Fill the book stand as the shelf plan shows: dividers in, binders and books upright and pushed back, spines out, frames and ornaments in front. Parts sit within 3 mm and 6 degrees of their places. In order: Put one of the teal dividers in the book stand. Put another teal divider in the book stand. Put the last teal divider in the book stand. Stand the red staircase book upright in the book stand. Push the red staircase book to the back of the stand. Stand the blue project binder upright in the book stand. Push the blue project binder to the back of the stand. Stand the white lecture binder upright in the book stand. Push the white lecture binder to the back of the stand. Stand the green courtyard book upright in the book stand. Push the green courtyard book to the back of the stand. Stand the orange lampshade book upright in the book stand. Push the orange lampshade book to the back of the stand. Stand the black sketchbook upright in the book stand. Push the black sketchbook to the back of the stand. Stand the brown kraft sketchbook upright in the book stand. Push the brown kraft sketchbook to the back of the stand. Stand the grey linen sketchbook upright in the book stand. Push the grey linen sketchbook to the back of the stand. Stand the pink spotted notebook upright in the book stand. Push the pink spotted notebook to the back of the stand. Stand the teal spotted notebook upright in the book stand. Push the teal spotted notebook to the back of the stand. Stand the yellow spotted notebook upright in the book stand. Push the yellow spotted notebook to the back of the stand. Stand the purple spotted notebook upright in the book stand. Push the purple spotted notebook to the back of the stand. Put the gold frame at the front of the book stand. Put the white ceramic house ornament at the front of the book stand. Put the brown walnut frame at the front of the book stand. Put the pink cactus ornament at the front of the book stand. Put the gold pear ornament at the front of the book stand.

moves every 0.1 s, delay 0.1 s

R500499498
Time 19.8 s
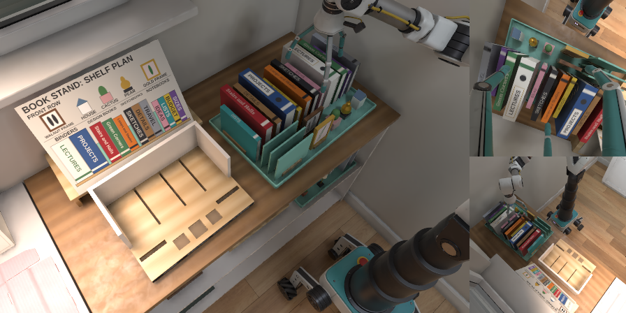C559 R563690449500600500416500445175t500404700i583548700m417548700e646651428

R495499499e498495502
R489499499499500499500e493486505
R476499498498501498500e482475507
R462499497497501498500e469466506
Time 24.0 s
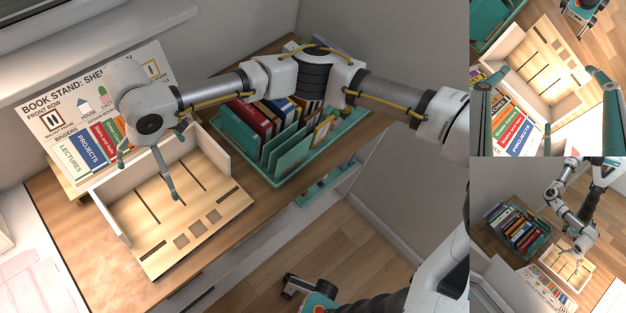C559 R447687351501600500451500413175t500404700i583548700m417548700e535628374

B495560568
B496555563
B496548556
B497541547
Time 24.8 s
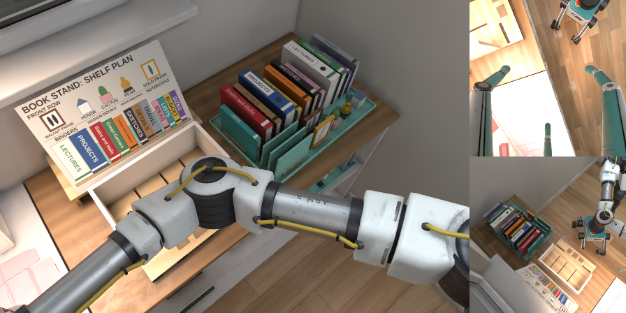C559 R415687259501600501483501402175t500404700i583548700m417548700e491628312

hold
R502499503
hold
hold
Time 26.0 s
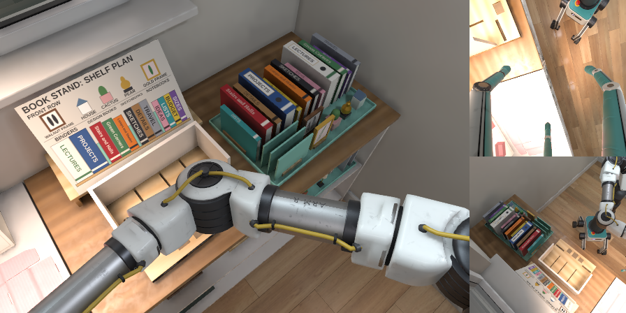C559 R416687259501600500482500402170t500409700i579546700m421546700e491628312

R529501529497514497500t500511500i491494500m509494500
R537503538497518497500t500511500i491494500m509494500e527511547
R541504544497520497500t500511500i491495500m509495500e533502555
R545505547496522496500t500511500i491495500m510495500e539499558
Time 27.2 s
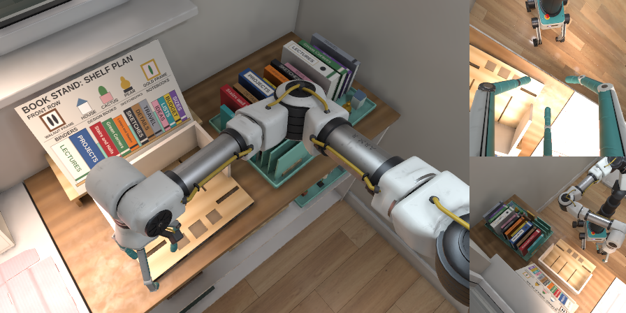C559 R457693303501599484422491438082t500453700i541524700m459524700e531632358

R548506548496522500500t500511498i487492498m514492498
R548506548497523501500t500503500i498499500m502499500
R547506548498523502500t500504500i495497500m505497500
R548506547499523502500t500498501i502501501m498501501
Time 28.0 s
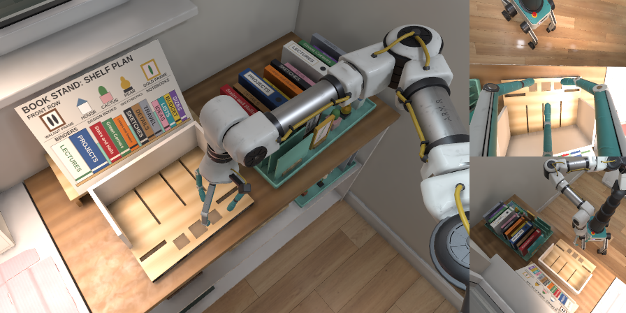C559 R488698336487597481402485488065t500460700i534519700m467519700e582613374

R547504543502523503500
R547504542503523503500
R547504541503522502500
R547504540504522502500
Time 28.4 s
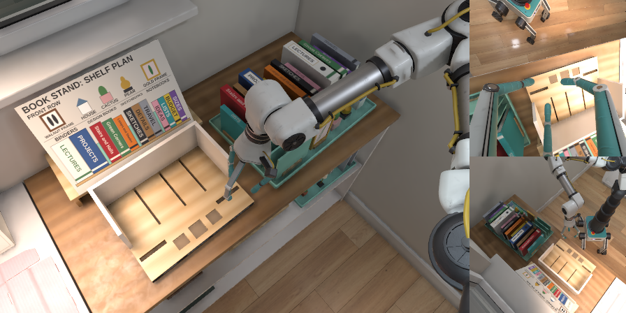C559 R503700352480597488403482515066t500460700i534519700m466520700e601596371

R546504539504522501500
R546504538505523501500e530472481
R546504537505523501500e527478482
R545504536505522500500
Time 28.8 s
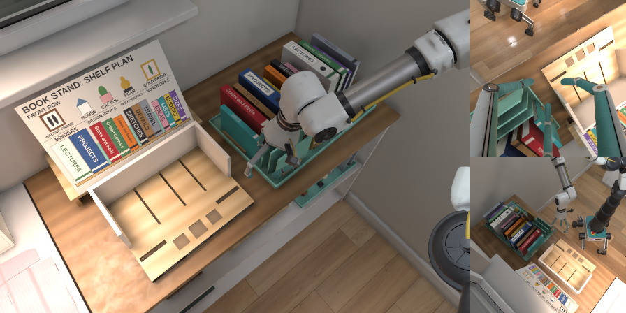C559 R521702369476597500412478542066t500460700i534519700m466520700e616581363

R544505535505522500500
R543507535506522499500
R541508533506521499500
R536509528505518499500
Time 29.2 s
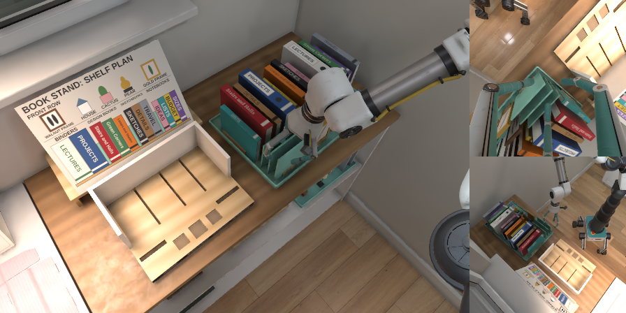C559 R534704381478597511424476560066t500460700i534519700m466520700e621577359

R529510523504515499500
R521510516503511499500
R514510510502508499500
R508508506
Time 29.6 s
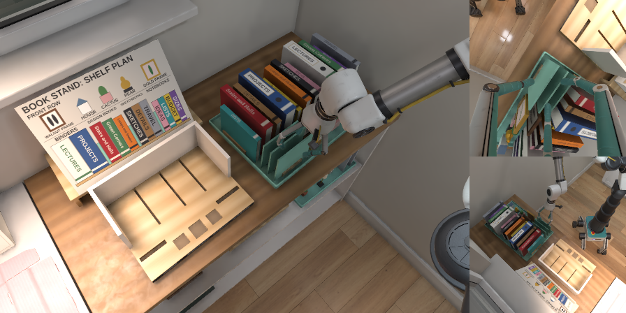C559 R544708390481597518435474571066t500460700i534519700m466520700e624576356

R504506503501503499500
hold
R501501499
hold
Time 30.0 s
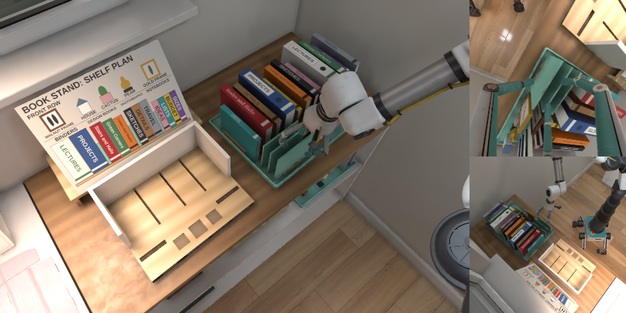C559 R546710391483597520437474573066t500460700i534519700m466520700e624578357

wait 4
R499499498
R498499497
hold
R499499498
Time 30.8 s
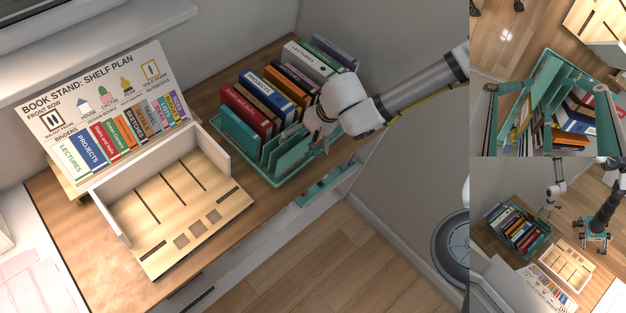C559 R546710391483597520437474573066t500460700i534519700m466520700e624578357

hold
hold
Rt500513501i501501500m499501500
Rt500511502
Rt500512501m499500500
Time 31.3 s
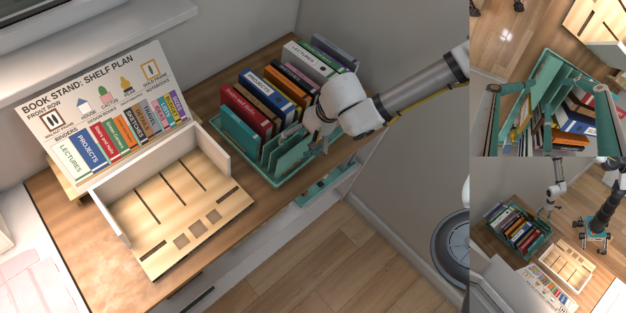C559 R546710391483597520437474573061t500468701i534520700m466520700e624578357

Rt500514499
Rt500515499
Rt500515498
Rt500512498
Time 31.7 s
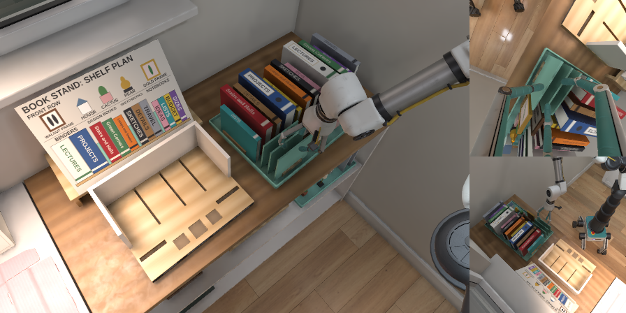C559 R546710391483597520437474573048t500489700i535520700m465520700e624578357

hold
hold
hold
R502502499500500501500
R504506499501500501500
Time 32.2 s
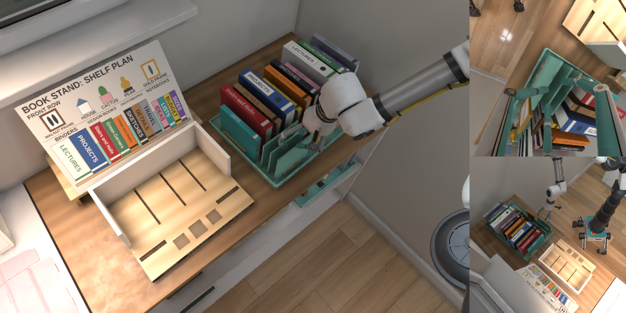C559 R546710391483597520437474573043t500496699i535520700m465520700e624578357

R504512500
R502518499
R500519499
R499518499e497516507
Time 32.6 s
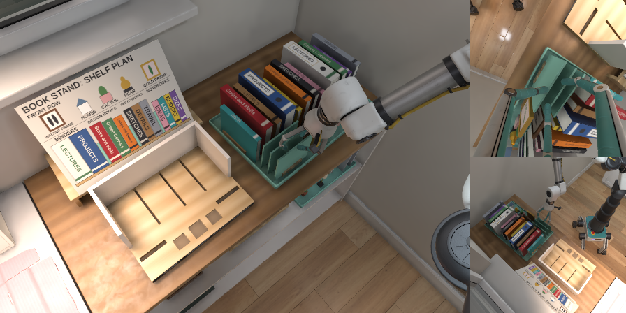C559 R547714391482596521437473573043t500496698i535520700m465520700e624580358

R500511498e497512505
hold
hold
hold
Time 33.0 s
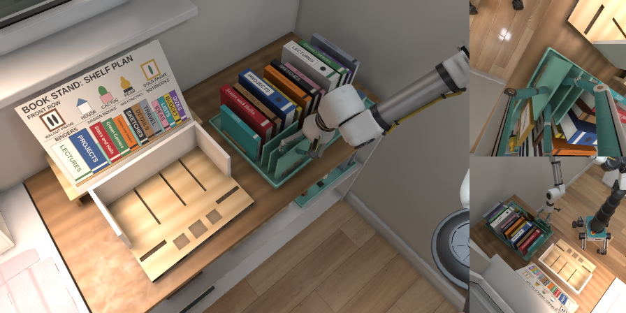C559 R547719391482596521437473573043t500496698i535520700m465520700e623584360

Rt500510496i491495500m508495500
R500499499
Ri493495500m508496500
Rt500507496i494494499m509495499
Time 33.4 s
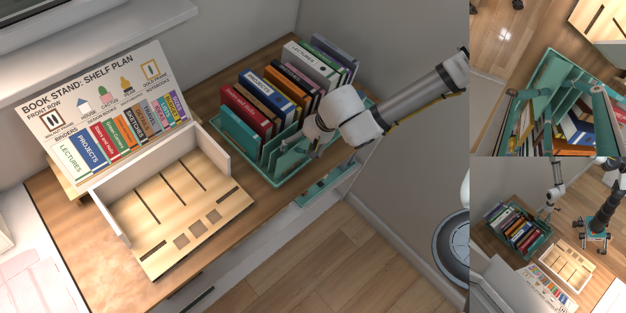C559 R547719391482596521437473573033t500502696i528518700m471517700e623584360

Rt500511495i492492498m509493499
Rt500512494i491490497m508491498
Ri492489498m506489498
Ri493488497m504488497
Ri495487497m502488497
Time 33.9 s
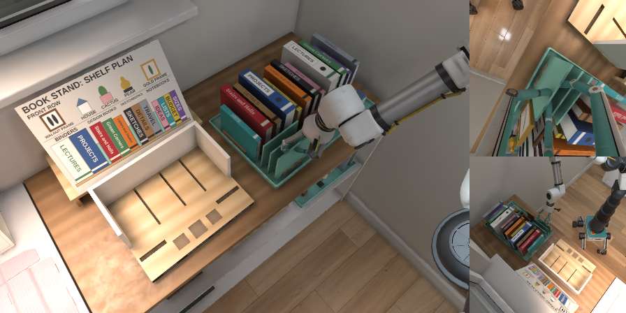C559 R547719391482596521437473573028t500503695i524516700m477516700e623584360

hold
hold
R500492499
R500484499
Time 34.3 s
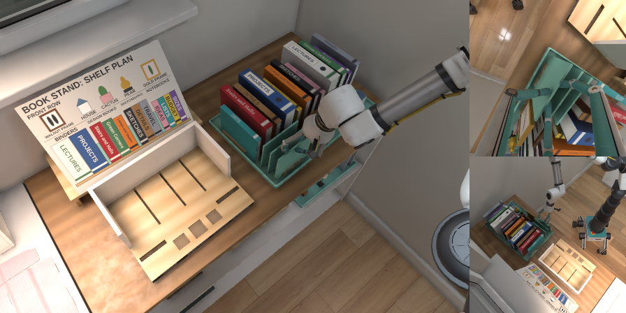C559 R547719391482596521437473573026t500502695i524515700m476515699e623584360

R500470499
R500457498
R500444498
R499437498e511464477
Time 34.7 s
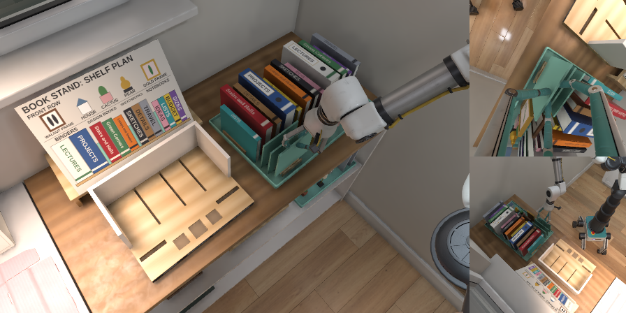C559 R547710391482596521437473573026t500502695i524515700m476515699e625578357

R496434497500502500500e511467476
R490435494499504500500e508473479
R477443489498509501500
R462454483497514503500
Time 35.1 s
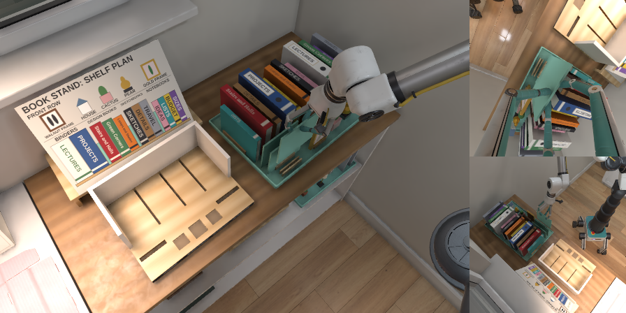C559 R545689391482596521439472574026t500502695i524515699m476515699e630566348

R449468479497518504500
R443480477497520504500
R441492476498522504500
R440502475498522504500
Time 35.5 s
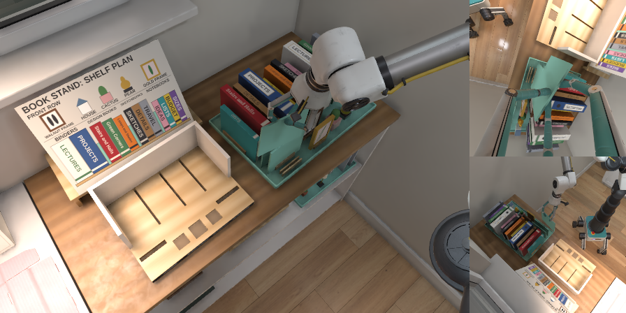C559 R530676385483596521455473585026t500502695i524515699m476515699e625567352

R440511475499522505500
R440518476499522505500
R441524477500522504500
R442527477500522503500
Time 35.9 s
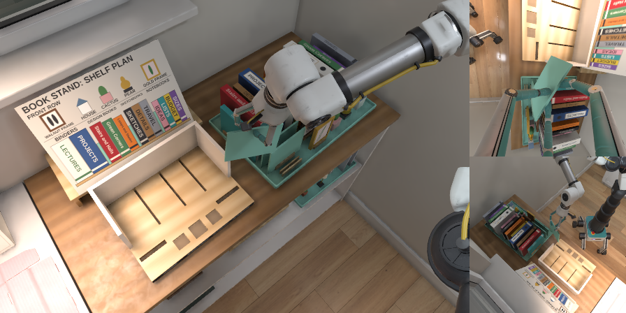C559 R507680376485596524484473595026t500502695i524515699m476515699e603586368

R443529478500523503500
R443530478500523502500
R443530479501523501500e431589500
R443528480501522501500e430579490
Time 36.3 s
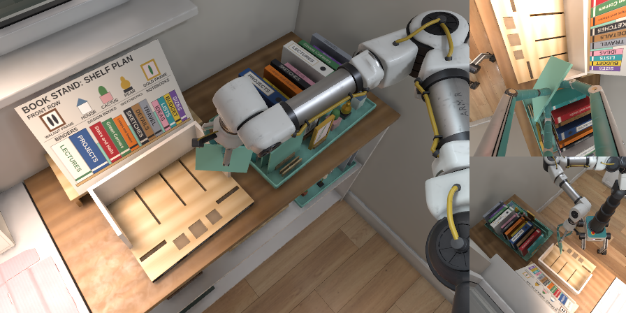C559 R490689370489596527507474596026t500502695i524515699m476515699e586610374

R442523481501522500500
R444519482501522499500
R444514484500523499500
R445511485500523499500
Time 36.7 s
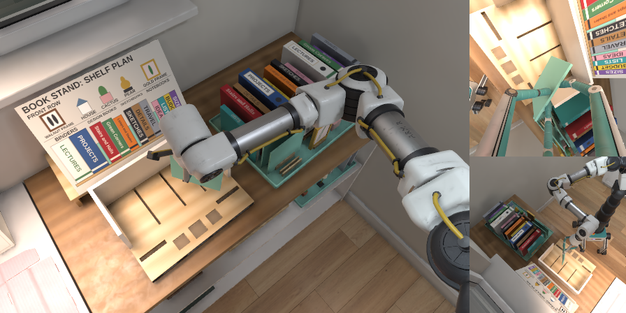C559 R470698364497596528533474591026t500502695i524515699m476515699e560635368

R445509487500522499500
R446508487500522498500
R446508489499522498500e435506459
R448509489499521498500e438499458
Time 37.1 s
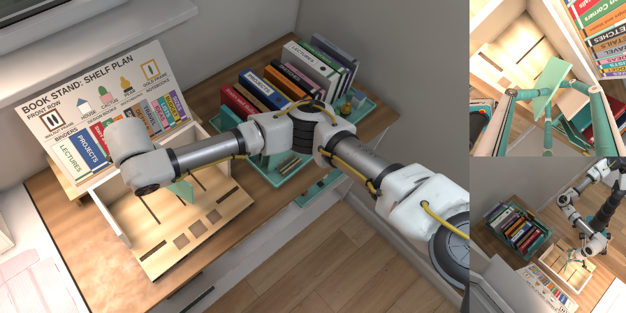C559 R452703360507596527556474579026t500502695i524515699m476515699e536646355

R456511492499518499500
R465513493500515500500
R478514496500510500500
R487513497500506501500
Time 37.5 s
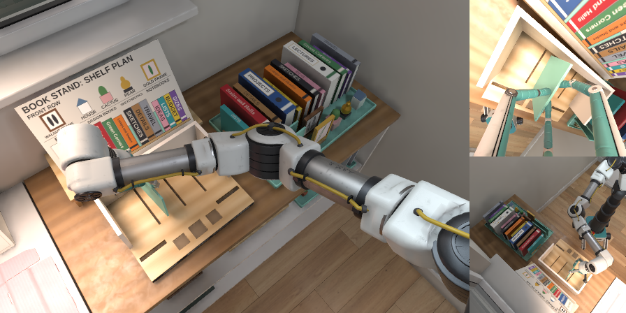C559 R436707356516596522572473564026t500502695i524515699m476515699e516645341

R494510498
R498506499500501501500
R500503498
hold
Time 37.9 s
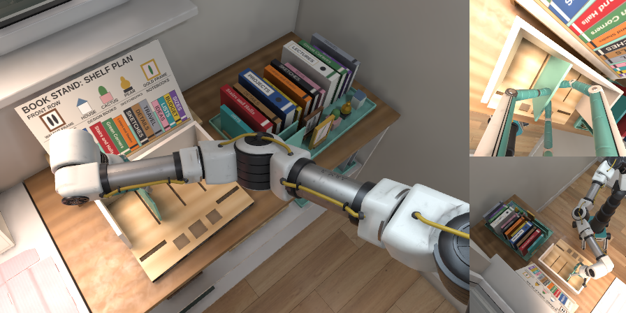C559 R432711356517596521575474560026t500502695i524515699m476515699e512646337

hold
R501498499
hold
hold
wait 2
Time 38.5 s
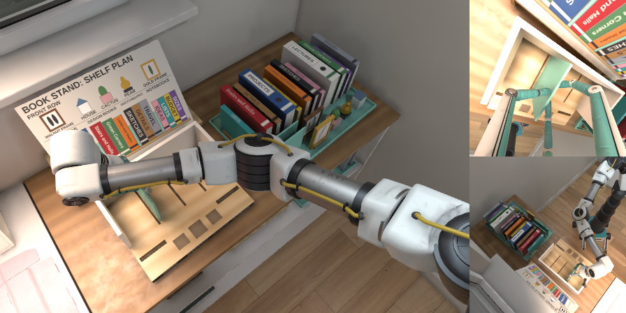C559 R432712356517596521575474561026t500502695i524515699m476515699e512646337

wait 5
R502498499
R503498499
hold
R502498498
hold
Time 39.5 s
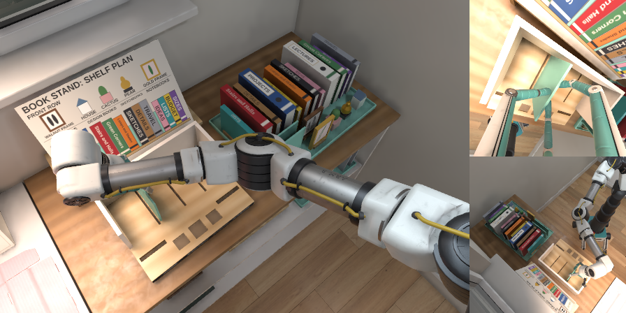C559 R432712356517596521575474561026t500502695i524515699m476515699e513646337

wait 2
R500499497
R498500497501501500500
R497501496
R497501496
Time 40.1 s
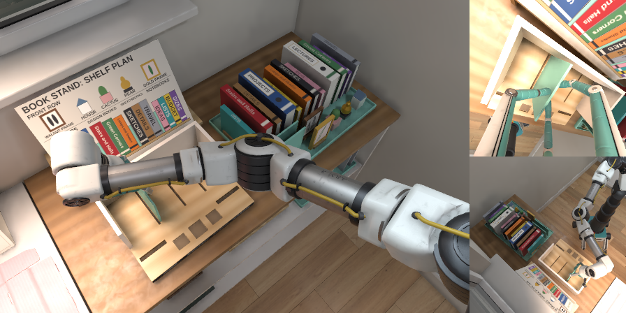C559 R432712355517596521575474560026t500502695i524515699m476515699e512646336

R498500496501500499500
R499500496
R500502497
R501504498
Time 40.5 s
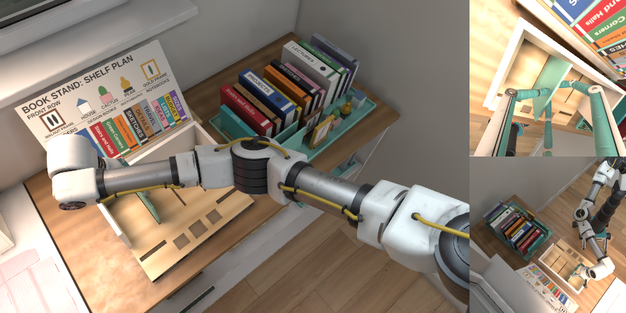C559 R431713355518596522575473560026t500502695i524515699m476515699e510646334

R502504499
R502503498
R502502497
R502501497
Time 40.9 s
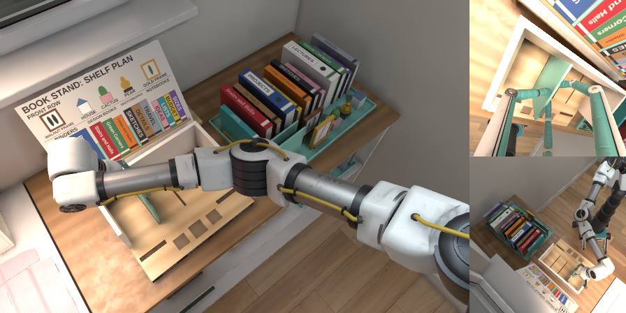C559 R431715354518596522575472560026t500502695i524515699m476515699e510647334

R501501499499500499500
R500501501498500499500
R499501502497500498500
R499501502497500498500
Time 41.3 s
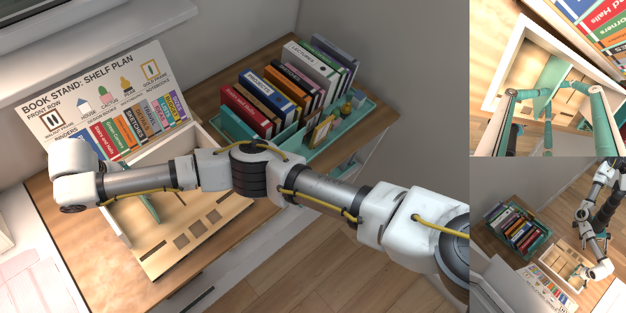C559 R431716355519596521575472560026t500502695i524515699m476515699e509646333

R498502501
R499503501498500499500
R500504501499500499500
hold
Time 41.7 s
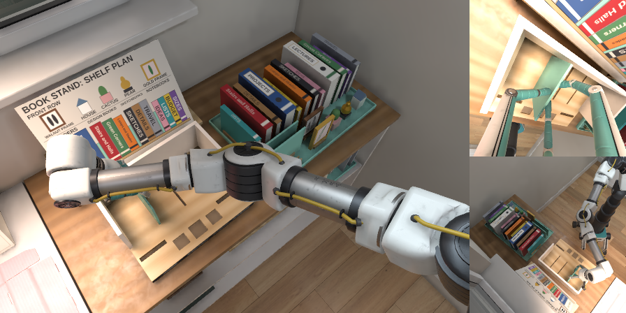C559 R430718355521596518575473561026t500502695i524515699m476515699e507645331

R501501499
hold
hold
hold
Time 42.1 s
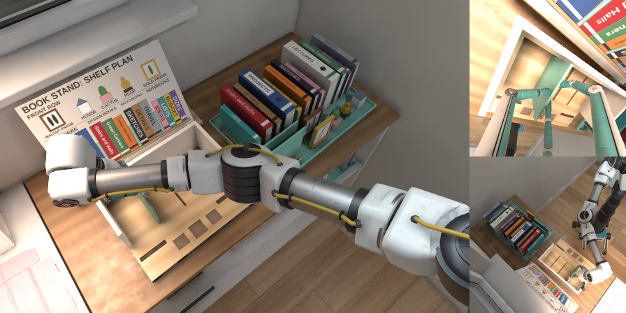C559 R430719356521596518574472561026t500502695i524515699m476515699e506645330

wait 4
Rt500487504i508505500m492505500
Ri509505500m491505500
Rt500487505i509506501m491506501
Rt500497502i507504500m493504500
Rt500504500i503501500m497501500
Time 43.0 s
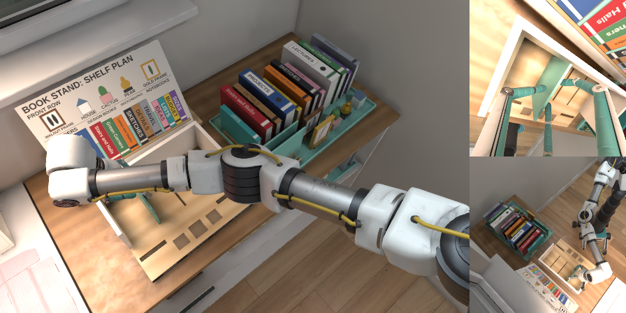C559 R430719356521596518574472561045t500489700i532519700m468520699e506645330

Rt500507499
Rt500506498i499499500
Rt500503499m501499500
hold
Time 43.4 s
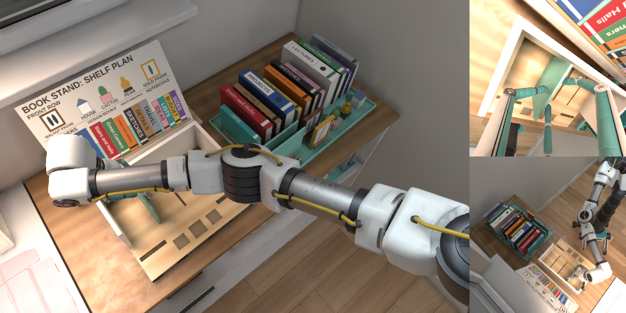C559 R430719356521596518574472561045t500495699i535521700m465521699e506645330

hold
R501491498
R502483499
R509472502500497500500
R519467505500493501500e520495529
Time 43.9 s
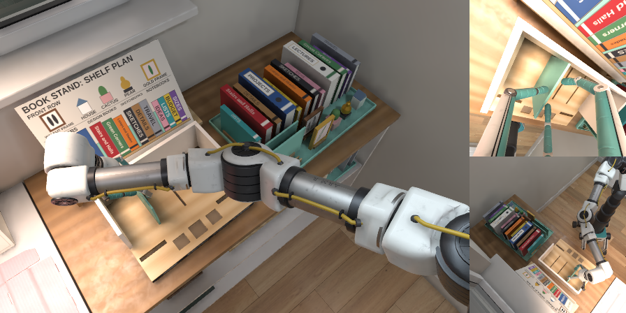C559 R430716356521596518574472561044t500496699i535520700m465520699e506644330

R533473511501486501500
R545484516501481501500
R554495518501478500500
R556499519500477501500
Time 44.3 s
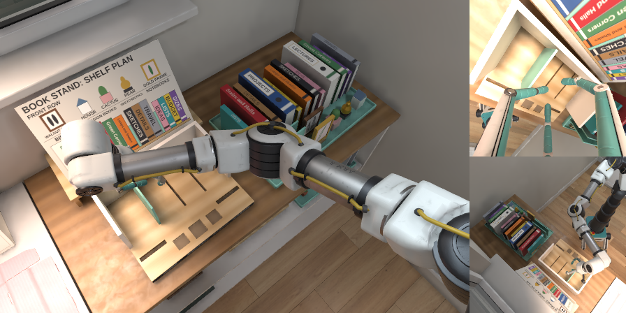C559 R443708361515596523561473575044t500496699i535520700m465520699e524646348

R558500518500477501500
R559500518500477500500e569487540
R560499516500477499500e569478537
R561498516499477499500
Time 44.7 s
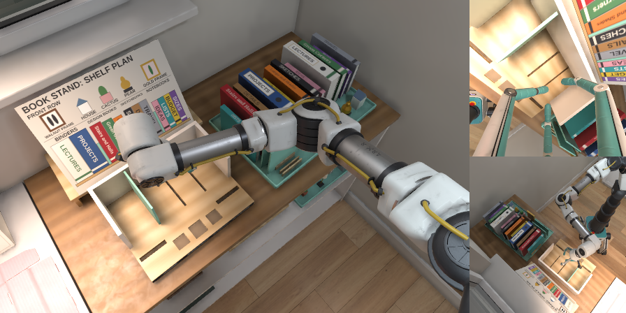C559 R460709368508596527541473587044t500496699i535520700m465520699e542645359

R563496514499477499500
R565494514499477499500
R566492513499477499500
R565491514499476498500
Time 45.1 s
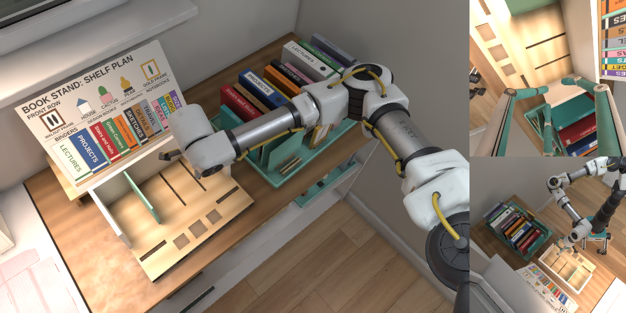C559 R481708374501596528515472595044t500496699i535520700m465520699e567633370

R565491514499476498500
R564491515499477498500
R563492517499477498500
R562492519499477499500e543420482
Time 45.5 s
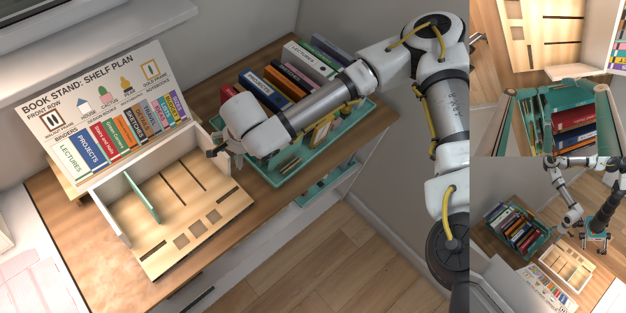C559 R503705379495596527487473595044t500496699i535520700m465520699e589606373

R560494521500477499500
R559496523500477499500
R557500524499477499500
R554502525499477499500
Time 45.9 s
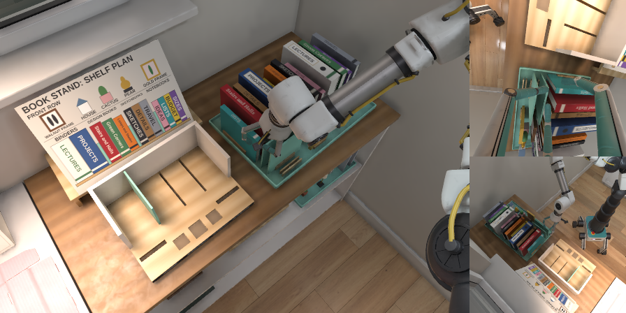C559 R523704387489596525461473588044t500496699i535520700m465520699e603580367

R547505523500480500500
R539508519500484500500
R528510513500489500500
R518511508500492500500
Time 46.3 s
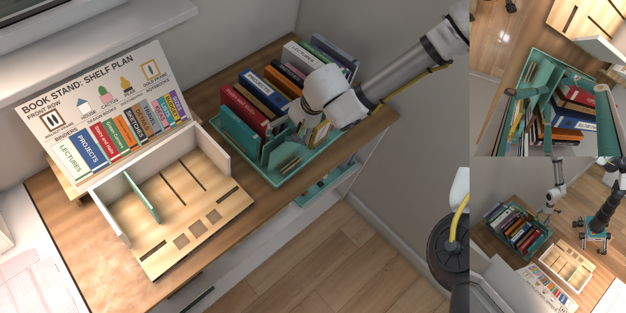C559 R538706395484596521442474577044t500496699i535520700m465520699e609568360

R510509505
R505507502
R502504500500499500500
hold
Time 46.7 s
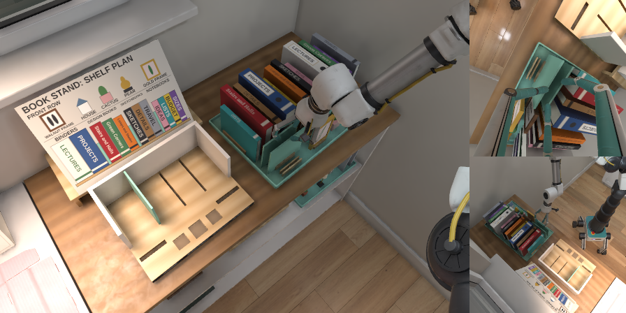C559 R542710397483596520438474574044t500496699i535520700m465520699e609568360

hold
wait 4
R499500498
hold
hold
